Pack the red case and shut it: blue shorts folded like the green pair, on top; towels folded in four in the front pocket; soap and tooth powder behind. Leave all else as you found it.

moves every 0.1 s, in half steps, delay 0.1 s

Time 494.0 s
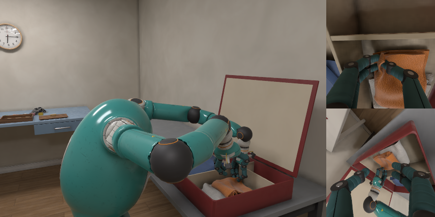C511 R568603462537582544407529524050t500466645i512533647m488533646e507558372 L593646523495599509534510406001t500508643i512490645m488490645e545575571

L498500503504500500500t500513502i500490501m500490501
L498496503506500501500t500510502i500492501m500493501
L498490503505500503500t500514502i500487501m500489501
L498482503503500502500t500506501i500494501m500495501
L498478503503500502500t500506500i500494500m500493500
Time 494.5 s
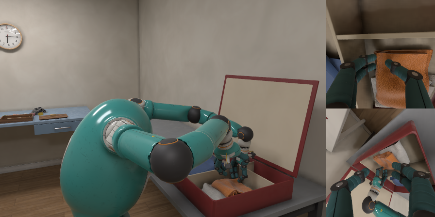C511 R568603462537582544407529524050t500466645i512533647m488533646e507558372 L592645524494599514533515407026t500522645i512479647m488480646e545574570

L497476501503500502500i500496500
L494468494501496498500t500503500m500496500
L491456488499494495500t500503500i500497500m500497500
L490450485498494492500
L491450483498492492500t500502500i500498500m500498500
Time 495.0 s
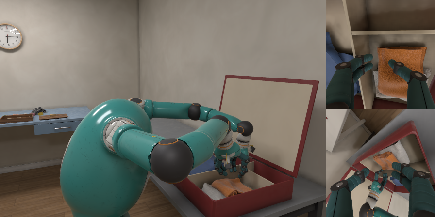C511 R568603462537582544407529524050t500466645i512533647m488533646e507558372 L591636523495599514536515408037t500527645i512474647m488474646e545568572

L491450483497492494500
L488448484495492493500m500499500
L483446490495490493500
L478440494493488492500
L474440497492486493500
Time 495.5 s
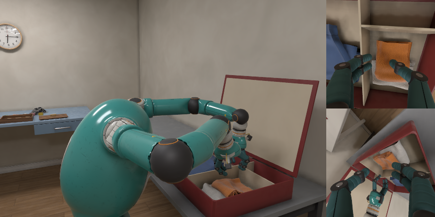C511 R568603462537582544407529524050t500466645i512533647m488533646e507558372 L587621519502599510545508411039t500529645i512472647m488472647e544561577

L475438495492484493500
L475440495492484493500
L475444495492486493500
L485464498
hold
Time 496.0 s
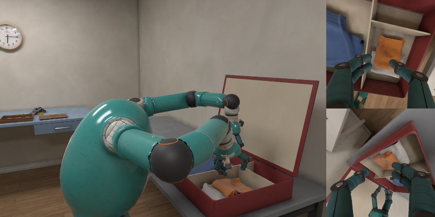C511 R568603462537582544407529524050t500466645i512533647m488533646e507558372 L581605518508600503557498418039t500529645i512472647m488472647e542554582

L500500500
hold
hold
hold
B499502500
B498504500
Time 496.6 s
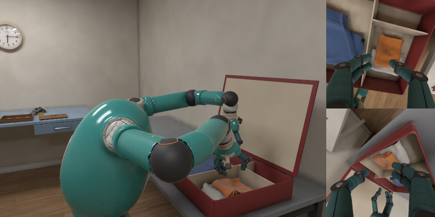C511 R568603462537582544407529524050t500466645i512533647m488533646e507558372 L580605518508600504557499418039t500529645i512472647m488472647e542554583

B498505500
B498506500
B497508500
B496509500
B496510500
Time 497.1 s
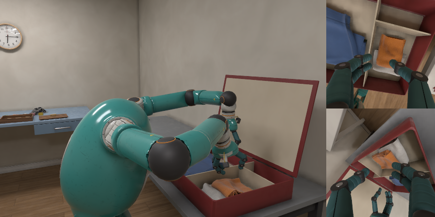C511 R566603466536582544407529524050t500466645i512533647m488533646e505558376 L579605522508600504557499418039t500529645i512472647m488472647e540554586

L499500502 B496512500
B495513500
L502500501500498500500 B494514500
B493516500
L498500499 B493517500
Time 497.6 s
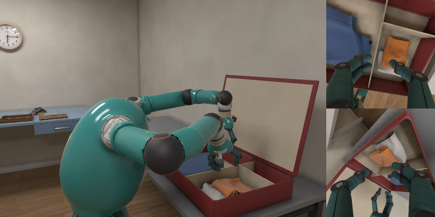C511 R563603473537582544407529524050t500466645i512533647m488533646e502558383 L575605529508600504557499418039t500529645i512472647m488472647e537554593

B493518500
B492520500
B492521500
B491522500
B491523500
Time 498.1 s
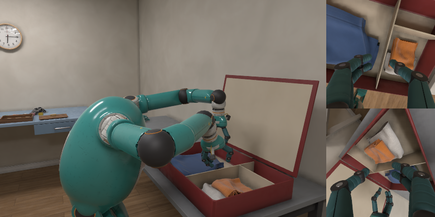C511 R558603483537582544407529524050t500466645i512533647m488533646e497558394 L570605540508600504557499418039t500529645i512472647m488472647e532554604

B490524500
B490526500
B489527500
B489528500
B489529500
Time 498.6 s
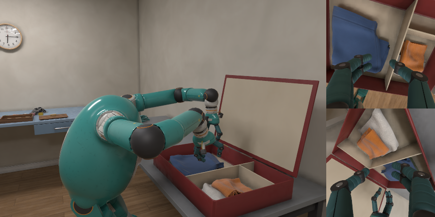C511 R551603497537582544407529524050t500466645i512533647m488533646e490558408 L564605554508600504557499418039t500529645i512472647m488472647e526554618

B488529499
B488530499
B487532500
B487533500
B487533500
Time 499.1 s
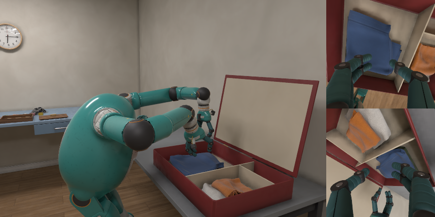C511 R544603513537582544407529524050t500466645i512533647m488533646e482558424 L556605570508600504557499418039t500529645i512472647m488472647e518554634

B486534500
B486535500
B486536500
B486537500
B485537500
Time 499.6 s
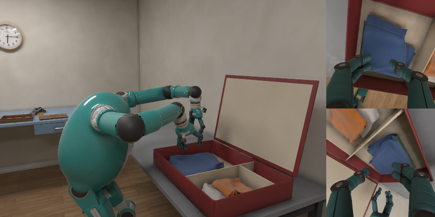C511 R535603532537582544407529524050t500466645i512533647m488533646e474558443 L548605588508600504557499418039t500529645i512472647m488472647e509554653

B485537500
B484538500
B484539500
B484540500
B484540500
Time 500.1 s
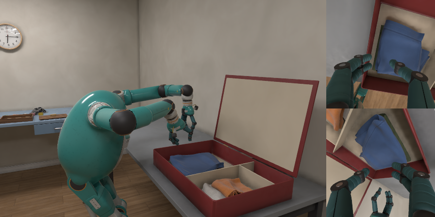C511 R525603553537582544407529524050t500466645i512533647m488533646e464558463 L538605609508600504557499418039t500529645i512472647m488472647e500554673

B484540500
B484540500
B484541500
B484541500
B484541499
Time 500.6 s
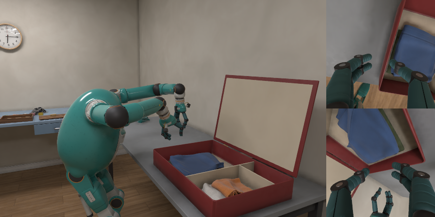C511 R515603574537582544407529524050t500466645i512533647m488533646e454558484 L528605630508600504557499418039t500529645i512472647m488472647e490554694

B483542499
B483542500
B483541500
B484541500
B484542500
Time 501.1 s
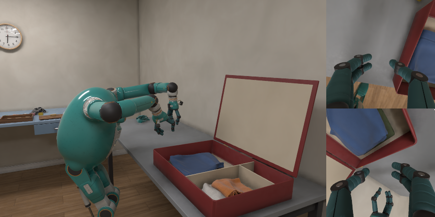C511 R505603596537582544407529524050t500466645i512533647m488533646e444558506 L518605652508600504557499418039t500529645i512472647m488472647e480554716

B483542500
B483541500
B484541500
B484541500
B484541500
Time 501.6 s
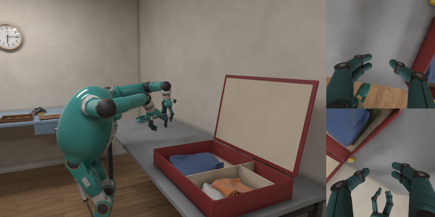C511 R495603618537582544407529524050t500466645i512533647m488533646e434558528 L508605674508600504557499418039t500529645i512472647m488472647e470554738

B484541500
B484540500
B484539500
B484539500
B484539500
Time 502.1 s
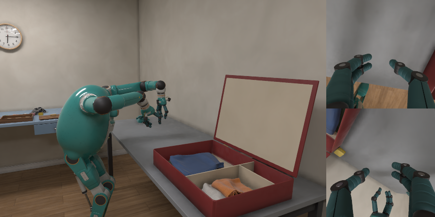C511 R485603639537582544407529524050t500466645i512533647m488533646e424558549 L498605695508600504557499418039t500529645i512472647m488472647e460554759

B485538500
B485537499
B485537499
B486536500
B486535500
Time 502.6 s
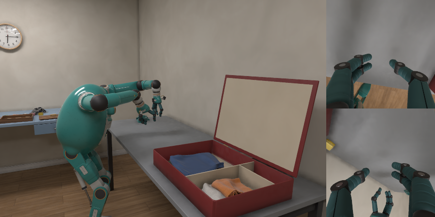C511 R476603659537582544407529524050t500466645i512533647m488533646e415558569 L489605715508600504557499418039t500529645i512472647m488472647e451554779

B486535500
B486534500
B487533500
B487532500
B488531500
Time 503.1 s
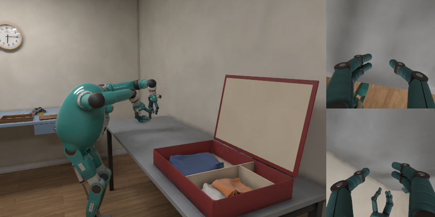C511 R468603677537582544407529524050t500466645i512533647m488533646e406558587 L481605733508600504557499418039t500529645i512472647m488472647e442554797

B488530500
B488529500
B489528500
B489527500
B490527500
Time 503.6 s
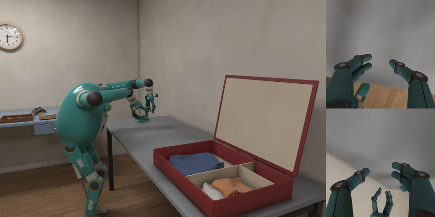C511 R461603692537582544407529524050t500466645i512533647m488533646e399558602 L473605748508600504557499418039t500529645i512472647m488472647e435554812

B490525500
B490524500
B491523500
B492522500
B492520500
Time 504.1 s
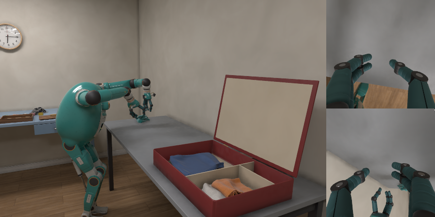C511 R455603704537582544407529524050t500466645i512533647m488533646e394558615 L468605761508600504557499418039t500529645i512472647m488472647e430554825

B492519500
B493517500
B494516500
B494515500
B494514500
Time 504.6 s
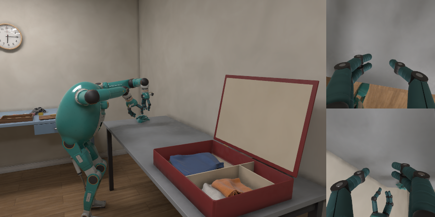C511 R451603713537582544407529524050t500466645i512533647m488533646e389558624 L464605770508600504557499418039t500529645i512472647m488472647e426554834

B495513500
B496511500
B496510500
B496508500
B497507499
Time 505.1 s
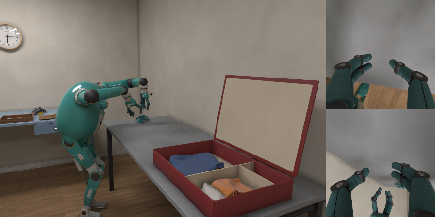C511 R448603719537582544407529524050t500466645i512533647m488533646e387558630 L461605775508600504557499418039t500529645i512472647m488472647e423554840

B498505500
B499504500
B499503500
hold
hold
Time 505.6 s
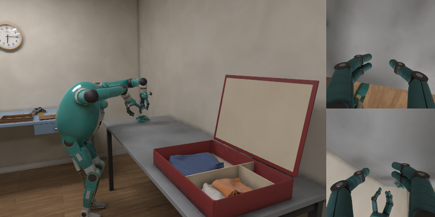C511 R447603721537582544407529524050t500466645i512533647m488533646e386558632 L460605777508600504557499418039t500529645i512472647m488472647e422554842

hold
hold
hold
R503498511502494504500 L487500534500496500500
R506498522508488507500i500499500 L475502568499492502500
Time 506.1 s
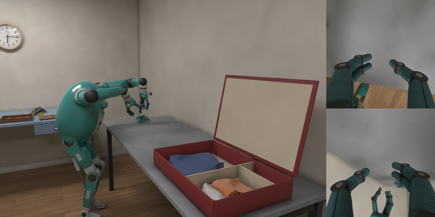C511 R447603722535582545407528523050t500466645i512533647m488533646e387558632 L459605779508600504558499418039t500529645i512472647m488472647e421554844

R508498530509486508500t500501500m500499500 L470504584498490503500
R508498530509484508500 L468504583498490503500
R508498526509484508500t500504499i500496499m500497499 L469502582499492502500
R508498526509486508500t500501500i500499500m500500501 L469502582499492502500
R507498527508486509500t500504500i500496500m500497500 L469502582499490502500
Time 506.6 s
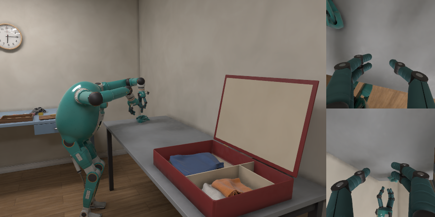C511 R449602729522579557402519511045t500468645i512530646m488531646e393564635 L451606802506600503565498424039t500529645i512472647m488472647e411554866

R507498527508484509500t500500501i500499500m500500501 L469502582498490503500
R507498527509484508500i500501500m500499500 L469502582498490503500
R507500527509486508500t500499500i500501500 L469504582501490503500
R507498527509486508500 L469502582501490503500
R508498526509486508500t500501500i500499500m500499500 L469502582498490503500
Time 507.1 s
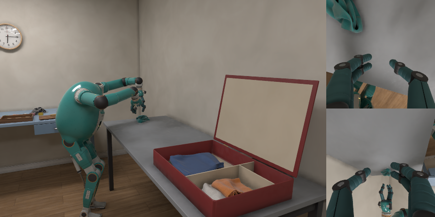C511 R451601737507575565401511498045t500469646i512530647m488531647e401570641 L443606824504600502572499430039t500529645i512472647m488472647e396554883

R509500528509486508500 L469502582498492503500e429482547
R509500528508486509500 L469502582499492502500e428482542
R507500527508484509500m500499500 L470502580499490502500
R507498527508484507500t500501500 L469502582499490502500
R507498527508486507500i500499500m500499500 L469502582499490502500
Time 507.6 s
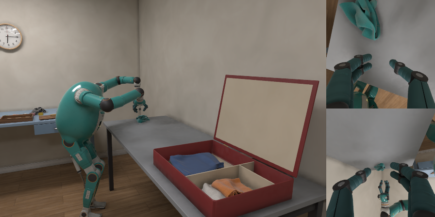C511 R453601745492570571401504485043t500470646i512529647m488530647e409576648 L435607847502600501577499437039t500529645i512472647m488472647e377550894

R507498527509486508500 L469502582499490502500
R507500527509486508500t500501500i500499500m500499500e525512533 L469504582498490503500
R508500526509486508500i500499500m500499500 L472502576499492502500
R504500516 L482500547
R501500505 L494500515
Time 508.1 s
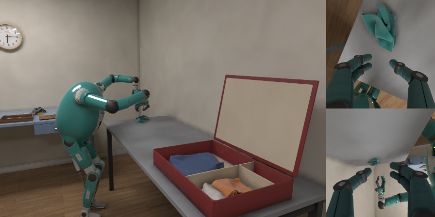C511 R454600751479563574404499473040t500471646i512528647m488529647e414580656 L428607866501600500582499443039t500529645i512472647m488472647e360546899

R501500498500500500500
R501500498
hold
R499500506499502502500i500499500m500499500 L499500502499498502500
R493510528499510509500 L494498506493492500500
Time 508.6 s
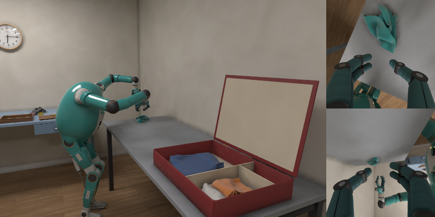C511 R454600751479563574404498474040t500471646i512528647m488528647e415580656 L428607866500600500582500443039t500529645i512472647m488472647e360546899

R484520553503518515500t500501500 L489496512488484500500
R478524566502520520500m500499500 L487494515487480499500
R480524567502522520500e510512519 L487494515486482501500
R480524567502522520500t500501500i500499500m500499500 L487496515486482501500
R478524566502522520500 L485496514486480501500
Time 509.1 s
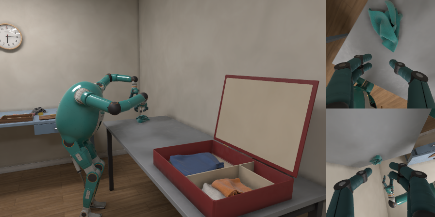C511 R450606768482559579402482491038t500472646i512527647m488527647e417584661 L425606870500599488590494457039t500529645i512472647m488472647e353544899

R478524566502522520500t500501500i500499500m500499500 L485494514487480499500
R480522567501522519500 L488494514487482499500
R480522567502522517500t500501500i500499500m500499500e513508530 L485496514486482501500
R480524567503522518500e513506530 L485496514486482501500
R478524566502522520500t500504499i500497499m500497499 L485494514486482501500
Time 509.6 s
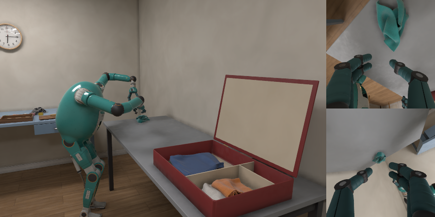C511 R445612787489554583407465510036t500473646i512526647m488526647e421587669 L421605873503597475596491475039t500529645i512472647m488472647e345541899

R479524564502522520500t500501500i500499500m500499500 L487494515487482499500
R481522565502522520500t500504499i500497499m500497499 L487494515487482499500
R478522566502522520500t500499500i500501500m500501500 L486496513486482501500
R480522567502522520500t500503500i500498500m500498500 L485496514486480501500
R480524567502522520500t500499501i500501501m500501501e512506551 L485496514486480501500
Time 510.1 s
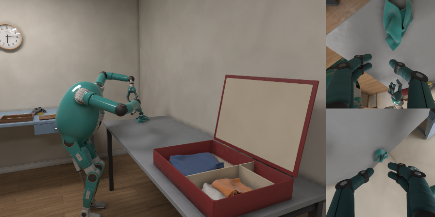C511 R439619805496551586419448527031t500476645i512524646m488524646e425590681 L417604877508593464599489494039t500529645i512472647m488472647e338538897

R486526565504520521500t500503500i500498500m500498500e509514553 L485494514485482498500
R493526565505518519500t500501500i500501500m500499500 L486496513485482498500
R497530565504516521500t500499500i500499500m500499500 L486496513486482501500
R497528565506516522500t500499500 L485494514486482501500
R497528565507518520500 L485494514486482501500
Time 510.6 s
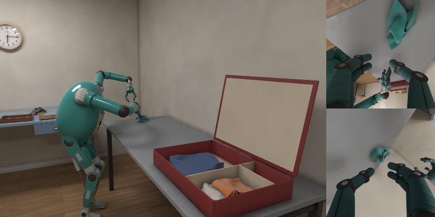C511 R437626823500546589436432536030t500476645i512524646m488523647e425597697 L413602880515587453599490513039t500529645i512472647m488472647e332536896

R497530565505518519500i500501500 L485496514486482501500e477500496
R497528565505516519500i500499500m500499500 L485496514486480501500
R497528565507516520500i500500501 L485496514487480499500
R495530564507518520500t500504499i500497499m500497499 L485496514487482499500
R496528560505516519500t500501500i500499500m500499500 L486496513487484499500
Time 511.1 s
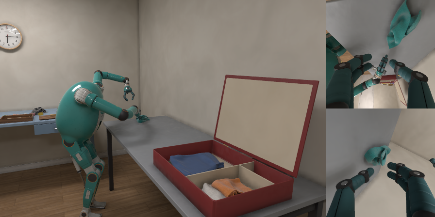C511 R437634841506542591457419540028t500477645i512523647m488522646e419608714 L409601884524581446595493532039t500529645i512472647m488472647e326535894

R499516538503510511500 L491498508491490499500
L496500502497496501500
hold
hold
hold
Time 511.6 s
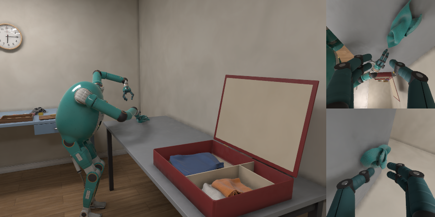C511 R437636846508541591462417541027t500478645i512522647m488522646e417610719 L408600885527579444593494536039t500529645i512472647m488472647e324535894

hold
R500510516i500499500
R500518532
R499522538i500499500m500499500
R500520537m500499500
R501516531t500504499i500497499m500497499
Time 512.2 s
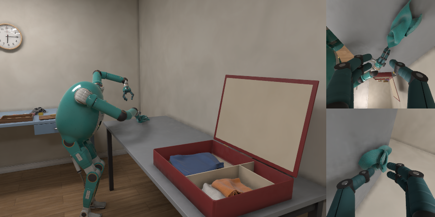C511 R437639852508541591462417541027t500478645i512521647m488521646e415610727 L408600885526579444593494536039t500529645i512472647m488472647e324535894

R502510524t500502500i500498500m500498500
R501508522t500505498i500496499m500496499
R502508520t500499500i500501500m500501500
R500504512t500499501i500500501m500501501
Ri500501501m500501501
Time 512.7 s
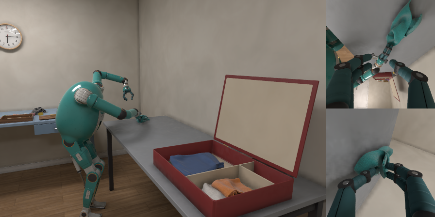C511 R437642858508541591462417541021t500480644i512519646m488519646e414608733 L408600885526579444593494536039t500529645i512472647m488472647e324535894

R500500500t500502500i500498500m500498500
Rt500503500i500497500m500497500
Rt500506498i500495498m500495498
Rt500501500i500498500m500498500
Rt500504499i500496499m500497499
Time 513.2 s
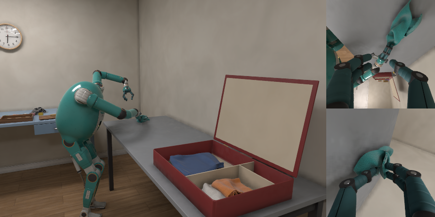C511 R437642858508541591462417541015t500484644i512516646m488516646e413608733 L408600885526579444593494536039t500529645i512472647m488472647e324535894

Rt500508497i500494498m500494498
Rt500510496i500492497m500492497
Rt500509497i500493498m500492498
Rt500513494i500489496m500489496
Rt500514493i500488495m500488495
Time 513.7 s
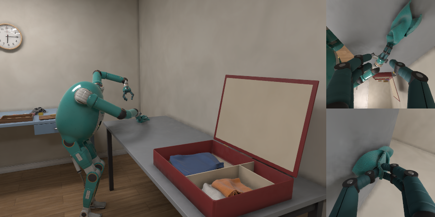C511 R437642858508541591462417541000t500494641i512507643m488508643e413608733 L408600885526579444593494536039t500529645i512472647m488472647e324535894

Rt500517491i500486494m500486494
Rm500486494
Rt500517491i500486494
Rm500485494
Rt500517490
Rt500518490i500485493
Rm500485493
hold
Ri500485493m500484493
hold
R500498500
R500486496497496494500t500519489i500484492m500484492
R499470490492490486500
R498464487488488484500
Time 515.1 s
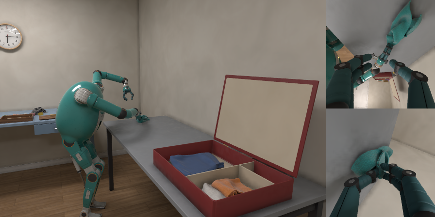C511 R437639857507543590457420542000t500494642i512506644m488507645e416606732 L408600885526579444593494536039t500529645i512472647m488472647e324535894

R498464487490488485500
R497464489490488485500
R498462487490488485500
R498458483491484483500
R500454479491482483500
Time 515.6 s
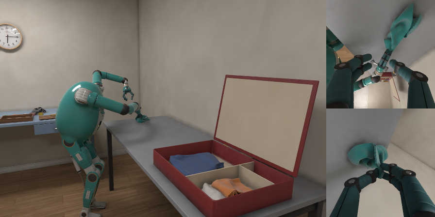C511 R436629853503551586441431542000t500494642i512506644m488507645e421596729 L408600885526579444593494536039t500529645i512472647m488472647e324535894

R500452477491480483500
R500452477491480483500
R500454477492480482500
R500452479492480482500e516454488
R500452479491478483500e515454490
